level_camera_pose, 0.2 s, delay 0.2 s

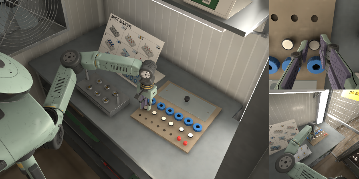R 57 1036 905, 0 100 0, -78 0 62, 24. Camera 1074, 0 71 70, 100 0 0
R514759476500600500422500562024

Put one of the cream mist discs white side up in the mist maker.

R514757476500600500422500562017
